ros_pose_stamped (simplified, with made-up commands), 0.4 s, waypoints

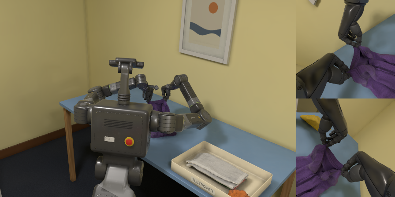R 605 -165 937, 15 5 -99, 62 77 14, 0, tips 15 39 125, 21 50 126, 7 48 126, -13 47 122, -27 49 110. L 553 -54 937, 15 6 -99, -95 29 -13, 0, tips 15 -37 125, 20 -52 126, 5 -50 125, -13 -47 122, -28 -49 110. Base. Camera -1213 -326 1721, 91 14 -40, 17 -99 3
right_pose: {position: {x: 0.6051, y: -0.1652, z: 0.9372}, orientation: {x: 0.332, y: 0.940, z: 0.050, w: 0.063}}
right_gripper: {position: 0.0000}
right_thumb: {thumb_x: 0.0151, thumb_y: 0.0393, thumb_z: 0.1245}
right_index: {index_x: 0.0205, index_y: 0.0503, index_z: 0.1255}
right_middle: {middle_x: 0.0074, middle_y: 0.0484, middle_z: 0.1260}
right_ring: {ring_x: -0.0127, ring_y: 0.0471, ring_z: 0.1217}
right_little: {little_x: -0.0272, little_y: 0.0492, little_z: 0.1095}
left_pose: {position: {x: 0.5534, y: -0.0540, z: 0.9371}, orientation: {x: -0.594, y: 0.801, z: -0.022, w: 0.077}}
left_gripper: {position: 0.0000}
left_thumb: {thumb_x: 0.0148, thumb_y: -0.0373, thumb_z: 0.1246}
left_index: {index_x: 0.0204, index_y: -0.0525, index_z: 0.1262}
left_middle: {middle_x: 0.0047, middle_y: -0.0499, middle_z: 0.1246}
left_ring: {ring_x: -0.0126, ring_y: -0.0467, ring_z: 0.1219}
left_little: {little_x: -0.0276, little_y: -0.0488, little_z: 0.1096}
base: {forward: 0.0000, left: 0.0000, turn_left: 0.000}

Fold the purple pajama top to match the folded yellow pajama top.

right_pose: {position: {x: 0.5696, y: -0.1780, z: 0.9481}, orientation: {x: 0.332, y: 0.937, z: 0.067, w: 0.080}}
right_thumb: {thumb_x: 0.0188, thumb_y: 0.0708, thumb_z: 0.1092}
right_index: {index_x: 0.0189, index_y: 0.0315, index_z: 0.1165}
right_middle: {middle_x: 0.0052, middle_y: 0.0380, middle_z: 0.1206}
right_ring: {ring_x: -0.0127, ring_y: 0.0473, ring_z: 0.1217}
right_little: {little_x: -0.0271, little_y: 0.0492, little_z: 0.1095}
left_pose: {position: {x: 0.5181, y: -0.0674, z: 0.9473}, orientation: {x: -0.591, y: 0.800, z: -0.027, w: 0.101}}
left_thumb: {thumb_x: 0.0189, thumb_y: -0.0703, thumb_z: 0.1084}
left_index: {index_x: 0.0193, index_y: -0.0315, index_z: 0.1167}
left_middle: {middle_x: 0.0050, middle_y: -0.0422, middle_z: 0.1203}
left_ring: {ring_x: -0.0126, ring_y: -0.0470, ring_z: 0.1216}
base: {forward: 0.0001, left: -0.0002, turn_left: 0.000}
